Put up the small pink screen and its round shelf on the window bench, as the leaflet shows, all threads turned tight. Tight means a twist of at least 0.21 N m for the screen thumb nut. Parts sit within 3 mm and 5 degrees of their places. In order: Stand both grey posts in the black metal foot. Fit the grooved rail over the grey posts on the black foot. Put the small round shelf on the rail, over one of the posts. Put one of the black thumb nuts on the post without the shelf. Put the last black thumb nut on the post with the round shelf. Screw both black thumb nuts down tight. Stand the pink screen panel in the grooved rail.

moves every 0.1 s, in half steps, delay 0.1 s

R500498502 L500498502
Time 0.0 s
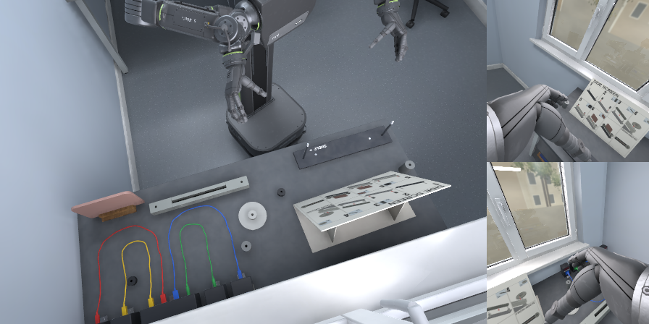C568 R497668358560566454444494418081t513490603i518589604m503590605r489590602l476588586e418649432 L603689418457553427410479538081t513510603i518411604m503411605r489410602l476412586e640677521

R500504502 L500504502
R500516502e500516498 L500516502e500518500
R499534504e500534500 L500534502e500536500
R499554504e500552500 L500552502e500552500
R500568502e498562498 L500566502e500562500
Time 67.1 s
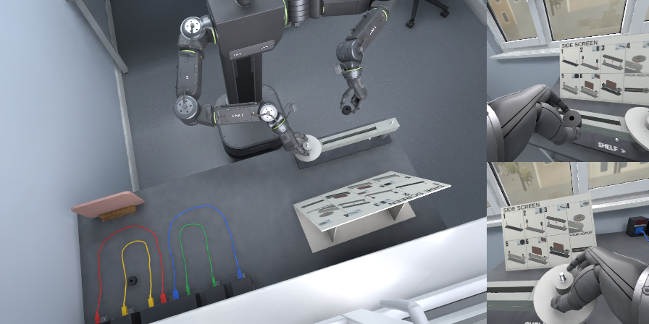C568 R544751365575566501502499400035t513507605i512572606m506537562r492534556l482533550e435727394 L582733393468586460422500562016t513481604i512444605m506462553r492464547l482465543e617699490

R457436499
R431430498
R403440494e412460508
R383458494
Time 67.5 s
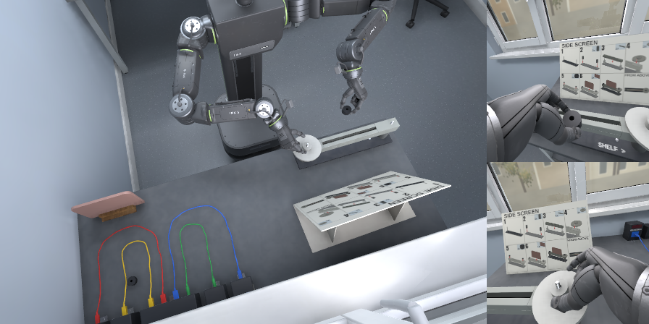C568 R540744365575566501502499400035t513507605i512572606m506537562r492534556l482533550e431724394 L582733393468586460422500562016t513481604i512444605m506462553r492464547l482465543e617699490

R369472491
R361484490502500502500
R359488489e375478552
R357490489e375476562
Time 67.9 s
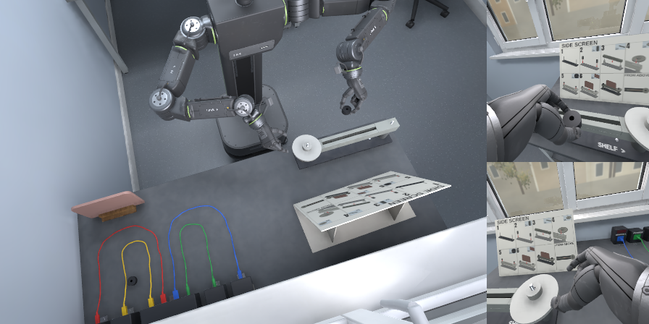C568 R521738363575566501502499400035t513507605i512572606m506537562r492534556l482533550e413720397 L581733393468586460422500562016t513481604i512444605m506462553r492464547l482465543e617699490

R357488489e381472569
R357488491500500502500
R359488491
R359488491
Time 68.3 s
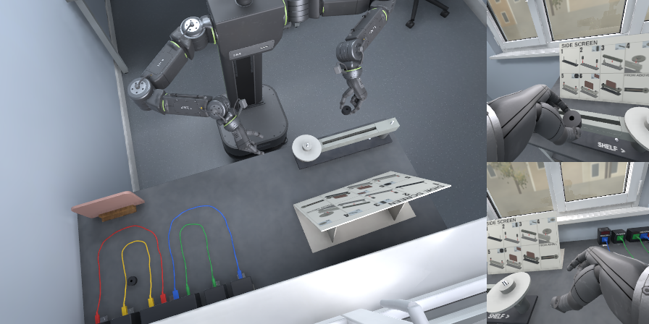C568 R499737361575566501502500400035t513507605i512572606m506537562r492534556l482533550e394716408 L581733393468586460422500562016t513481604i512444605m506462553r492464547l482465543e617699490

R359488489502500502500
R359488489
R369488489 L500498502
R386490491500500502500
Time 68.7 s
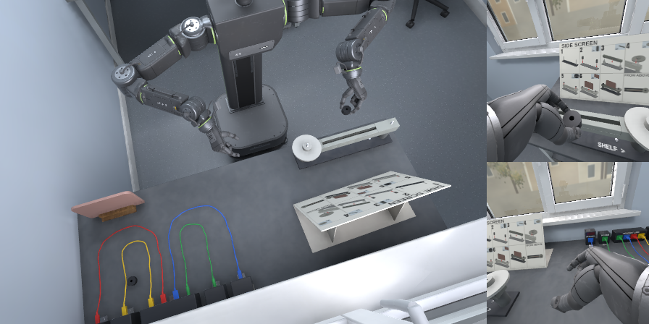C568 R480736360574567501502500400035t513507605i512572606m506537562r492534556l482533550e380713421 L581733393468586460422500562016t513481604i512444605m506462553r492464547l482465543e617699490

R413492494
R447494497
hold
hold
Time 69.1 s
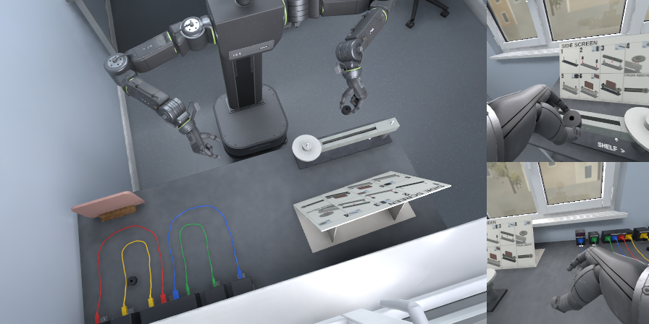C568 R462734358574568501502500400035t513507605i512572606m506537562r492534556l482533550e373711431 L581733393468586460422500562016t513481604i512444605m506462553r492464547l482465543e617699490

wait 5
R502500502
hold
R502500502
hold
hold
B501498502
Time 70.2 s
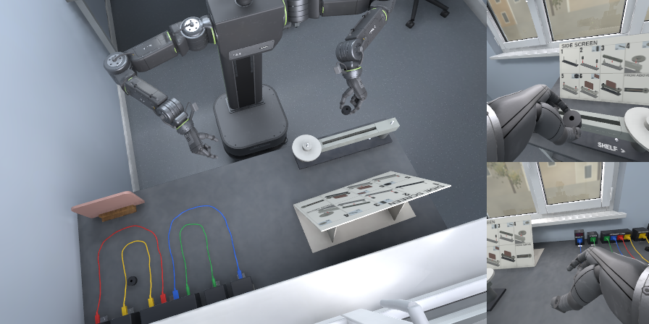C568 R461734358573568501502500400035t513507605i512572606m506537562r492534556l482533550e373711432 L581733393468586460422500562016t513481604i512444605m506462553r492464547l482465543e617699490

B503491507
B507480514
B511469521
B514459528
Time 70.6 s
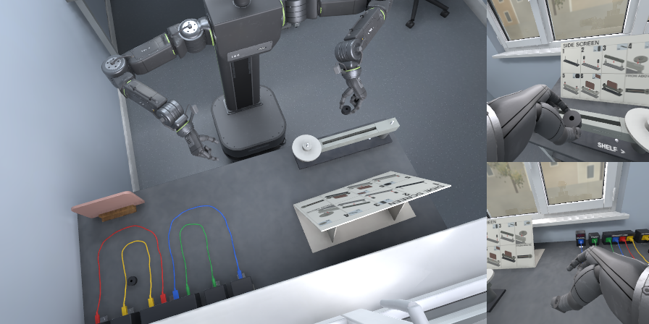C568 R461734354573568503505500400035t513507605i512572606m506537562r492534556l482533550e371711427 L581733393469585458420500560016t513481604i512444605m506462553r492464547l482465543e614699490

R494502499 B517451534
B519445539
B521441543
B523438545
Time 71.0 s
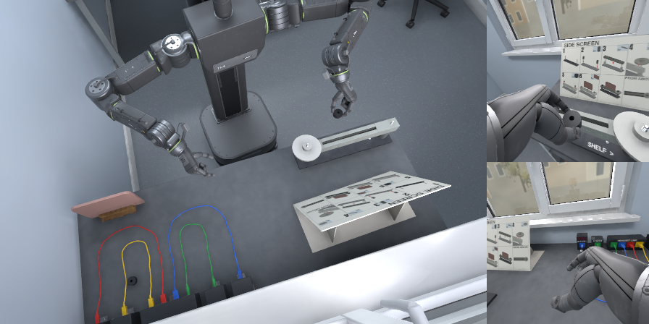C568 R458734339572568511515500401035t513507605i512572606m506537562r492534556l482533550e361711404 L572733389474586456414500551016t513481604i512444605m506462553r492464547l482465543e597699490

B524437545
B523437545
B522440543
B521444540
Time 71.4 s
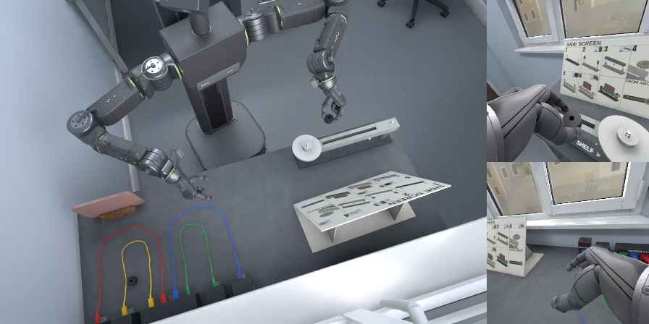C568 R457734318570568521528500404035t513507605i512572606m506537562r492534556l482533550e353711370 L563733384480586453408500539016t513481604i512444605m506462553r492464547l482465543e575699488

B518450536
B515457531
B512466524
B508476517
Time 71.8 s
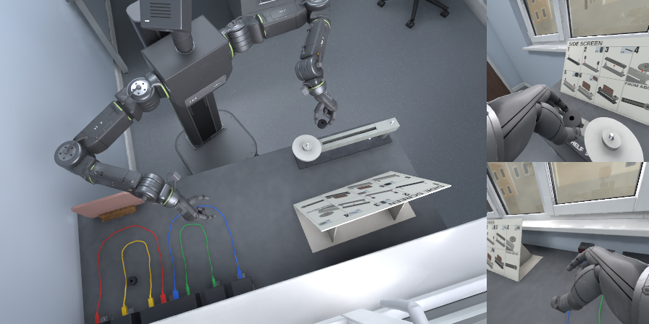C568 R458734303568568528538500407035t513507605i512572606m506537562r492534556l482533550e349711343 L557733379485586451404500530016t513481604i512444605m506462553r492464547l482465543e557700484

B504487509
Lt500482495
hold
hold
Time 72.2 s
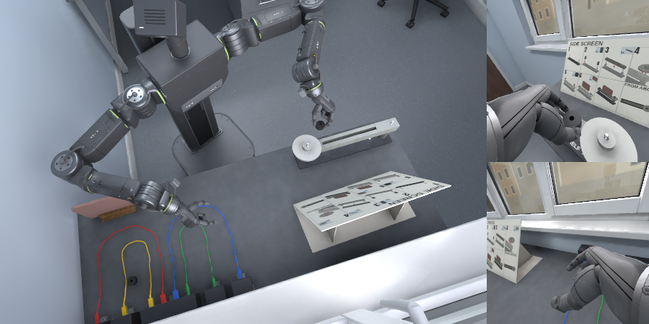C568 R458734300567568530540500408035t513507605i512572606m506537562r492534556l482533550e349711334 L556733378486586450404500527016t512481604i512444605m506462553r492464547l482465543e552700482

hold
hold
hold
hold
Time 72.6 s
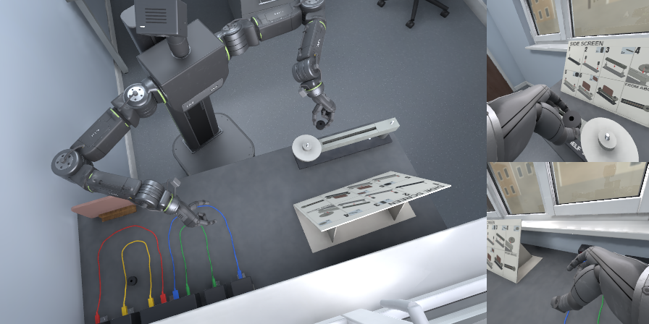C568 R459734300567568529540500408035t513507605i512572606m506537562r492534556l482533550e349711334 L556733378486586450404500527016t511481604i512444605m506462553r492464547l482465543e552699482

hold
R473510484497500505500t500495500i501505500 Lt503482495
R446522466496500511500
R417534448493500515500
R399542436492500519500
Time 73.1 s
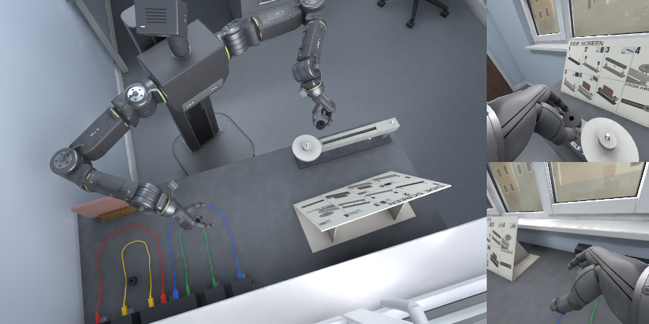C568 R454736297565570529540500408041t513503605i513576606m506537562r492534556l482533550e347711335 L556733378486586450404500527016t512481604i512444605m506462553r492464547l482465543e552699482

R390546430490500520500
R388548430489500522500
R386548427489500522500
R386548429491500523500
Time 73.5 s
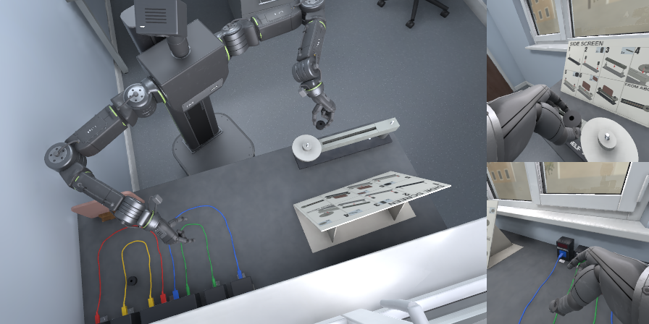C568 R437744286557578525540500408042t513502605i513576606m506537562r492534556l482533550e342710340 L556733378486586450404500527016t513481604i512444605m506462553r492464547l482465543e552699482

R386548427489500522500
R386548429489500522500
R386548427489500524500
R386548427489500524500
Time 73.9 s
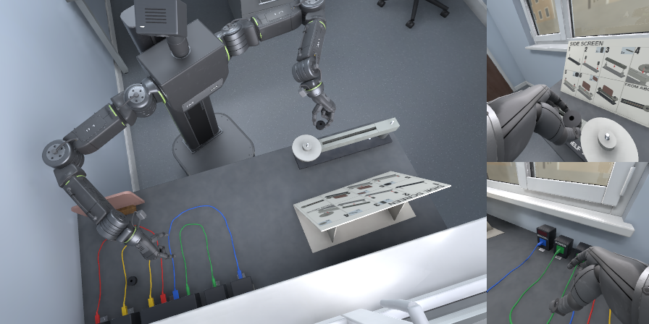C568 R420752274548585521540500408042t513502605i513576606m506537562r492534556l482533550e340710343 L556733378486586450404500527016t513481604i512444605m506462553r492464547l482465543e552699482

R386548427489500524500
R386550429489500522500
R386550429489500522500
R386550429489500524500
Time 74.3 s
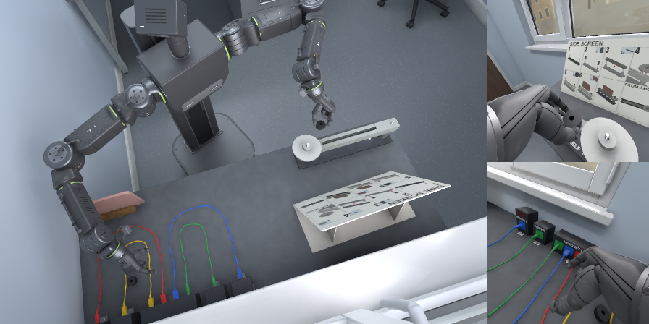C568 R402760262537592516541500409042t513502605i513576606m506537562r492534556l482533550e340711342 L556733378486586450404500527016t513481604i512444605m506462553r492464547l482465543e552699482

R388548428489502524500
R392548431489502524500
R401544437492502521500
R415538448492500519500
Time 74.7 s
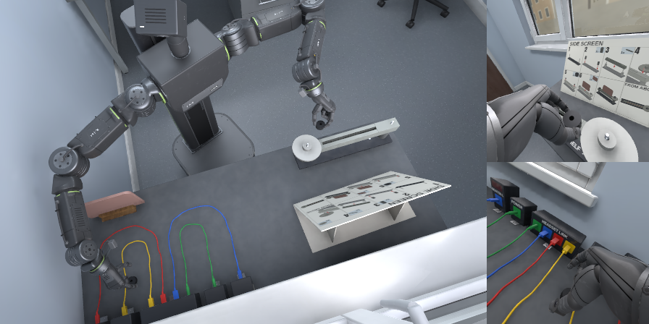C568 R384768251526596511540500409042t513502605i513576606m506537562r492534556l482533550e344713338 L556733378486586450404500527016t513481604i512444605m506462553r492464547l482465543e552699482

R444524466
hold
R489504494
hold
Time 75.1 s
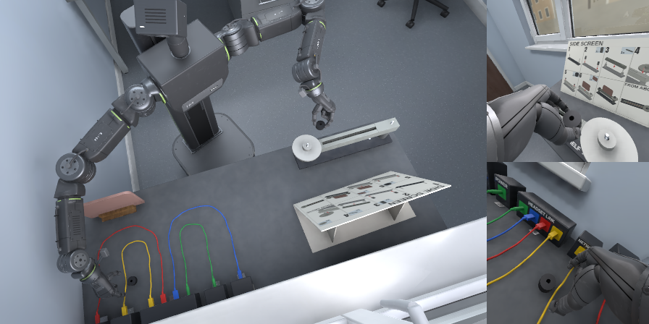C568 R375772245520598509541500409042t513502605i513576606m506537562r492534556l482533550e349716334 L556733378486586450404500527016t513481604i512444605m506462553r492464547l482465543e552699482

hold
hold
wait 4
R507508508t500502500i500499500
R516520511t500504500i500497500
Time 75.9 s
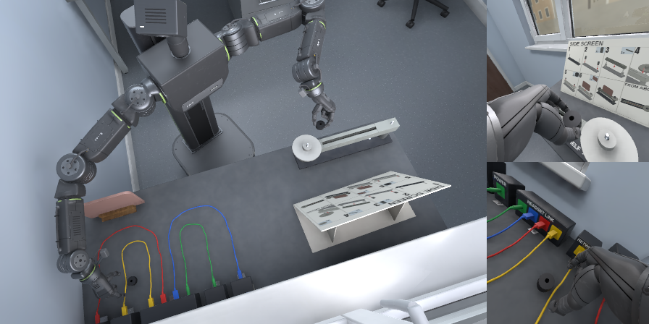C568 R375772245519598508540500409042t513502605i513576606m506537562r492534556l482533550e349716334 L556733378486586450404500527016t513481604i512444605m506462553r492464547l482465543e552699482

R523530515
R527536516t500504500i500497500
R523534515t500503500i500497500
R520528512t500503500i500497500
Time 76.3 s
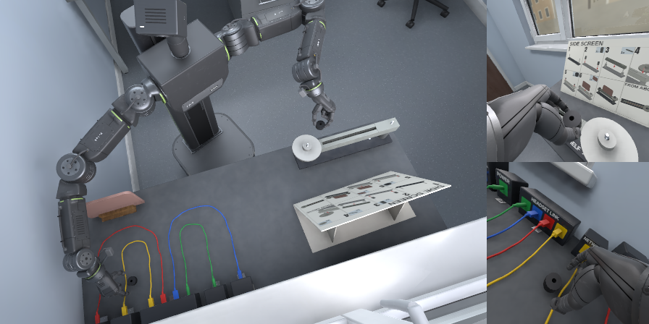C568 R378776246519598508540500409037t513506605i513574606m506537562r492534556l482533550e349717335 L556733378486586450404500527016t513481604i512444605m506462553r492464547l482465543e552699482

R512520509500502500500t500503500i500497500
R509512508t500503500i500496500
Rt500503500
Rt500504500i500496500
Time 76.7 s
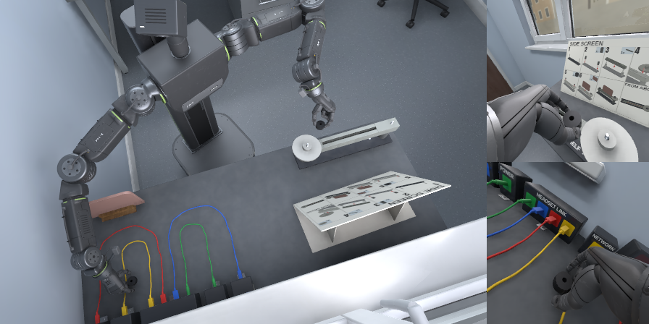C568 R380780247519598508540500408032t513509605i513570606m506537562r492534556l482533550e349717335 L556733378486586450404500527016t513481604i512444605m506462553r492464547l482465543e552699482

Rt500504500i500495500
Rt500504500i500495500
Rt500504500i500494500
Rt500504500i500494500
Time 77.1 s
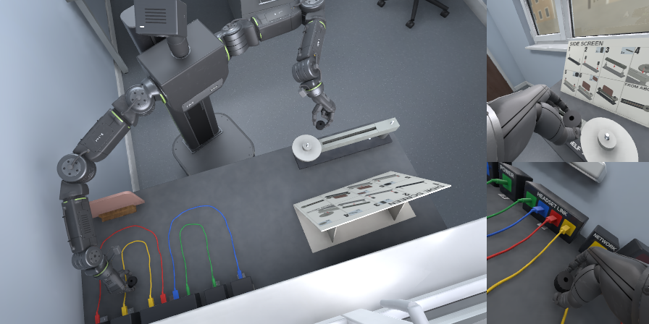C568 R380781248519598508540500408024t513513605i513564606m506537562r492534556l482533550e348717335 L556733378486586450404500527016t513481604i512444605m506462553r492464547l482465543e552699482

Rt500504500i500494500
Rt500504500i500493500
Rt500505500i500493500
Rt500504499i500495498
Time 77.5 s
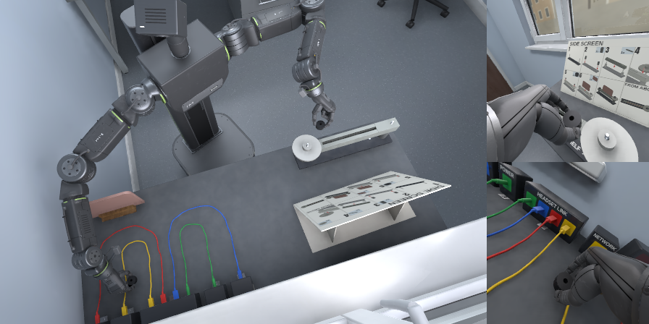C568 R380781248519598508540500408018t513517605i513558606m506537562r492534556l482533550e348717335 L556733378486586450404500527016t513481604i512444605m506462553r492464547l482465543e552699482

Rt500509498i501491497m500500498r500500498l500500498
Rt501515496i502487495m500500497l501500498
Rr500500497
Rt501515497i502486496m500500497l501501498
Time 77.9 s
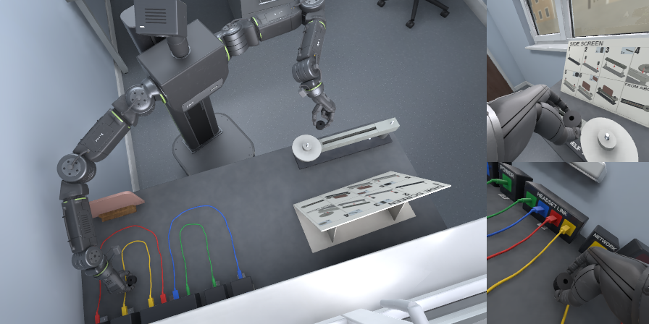C568 R380781248519598508540500408016t513518604i513556605m506537561r492534554l482533549e348717335 L556733378486586450404500527016t513481604i512444605m506462553r492464547l482465543e552699482

Rr500500498
Rm500500497r500500498l500500498
R503482505 L517502506
R511450508500498500500m500500497r500500498l500500498 L547506510500496500500
R534432523500494500500 L582512517500494500500
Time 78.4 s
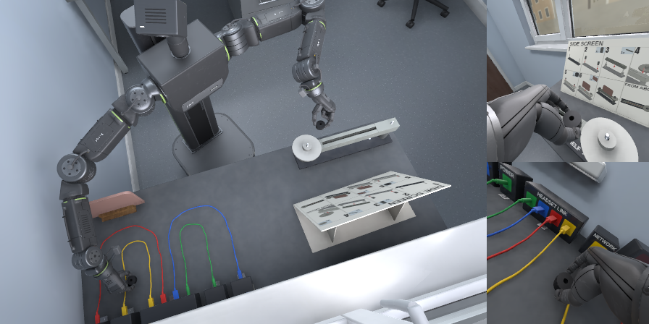C568 R380781248519598508540500408015t513518604i513556605m506537557r492534551l482533546e348717335 L556733378486586450404500527016t513481604i512444605m506462553r492464547l482465543e552700482

R568434547500488500500m500500498r500500498l500501498 L610518523500492500500
R596448567500484500500 L625520526500490500500
R616462581500480500500m500501498r500501498 L634522526498490500500
R625468585500480500500 L637522527498490500500
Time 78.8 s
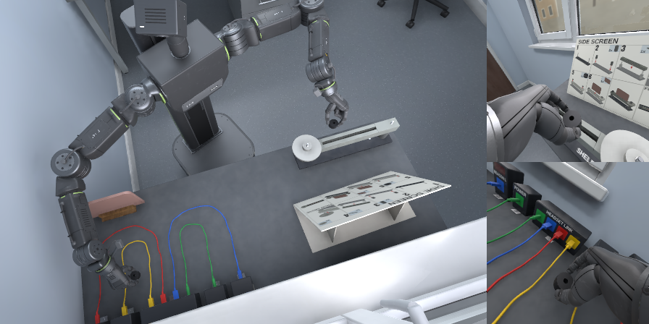C568 R389771253518598509544500410015t513518604i513556605m506537554r492534549l482534544e345714338 L571735381487586450403500524016t513481604i512444605m506462553r492464547l482465543e551702485

R629472588500478500500 L639522527498490498500e504504491
R630474590500478498500 L639522527500490498500e506500481
R630474590500478498500 L637522527500490498500e508496473
R630476590500478498500 L637522527500490498500
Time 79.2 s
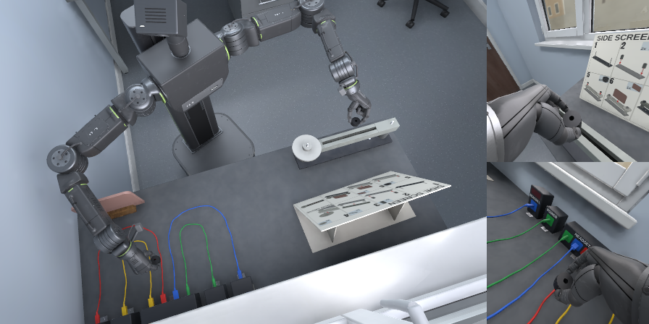C568 R408767266517598511554500416016t513518604i513556605m506538553r492535548l482534544e343712339 L592739384489586449402499520016t513481604i512444605m506462553r492464547l482465543e552703484

R628476590500478498500 L637520527498488498500
R628474590500478498500 L637520527498488498500
R628474590500478500500 L636522526498488498500
R629474588500478500500e549508459 L626524522500490498500
